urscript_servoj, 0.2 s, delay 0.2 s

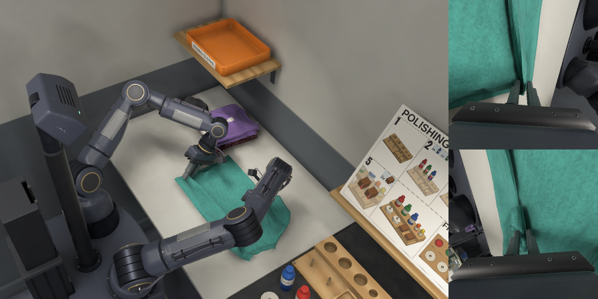R joints 14 60 41 65 -38 108 -58, 476 -169 35, -59 0 -81, 81 0 -59, 14. L joints 13 58 45 79 -34 100 -46, 419 111 31, -59 0 -81, -81 0 59, 14. Torso joints 400. Base. Camera -161 -943 1404, 40 57 -72, 83 -55 3
servoj([0.2452, 1.0471, 0.7144, 1.1297, -0.6608, 1.8875, -1.0094]) # right
rq_move(224) # right
servoj([0.2294, 1.0064, 0.7775, 1.3859, -0.5910, 1.7463, -0.7969]) # left
rq_move(223) # left
set_torso([0.400])
set_base([0.000, 0.000, 0.0000])

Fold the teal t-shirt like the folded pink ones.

servoj([0.2397, 1.0512, 0.7131, 1.1144, -0.6613, 1.8965, -1.0136]) # right
rq_move(216) # right
servoj([0.2244, 1.0095, 0.7761, 1.3717, -0.5905, 1.7552, -0.8006]) # left
rq_move(209) # left
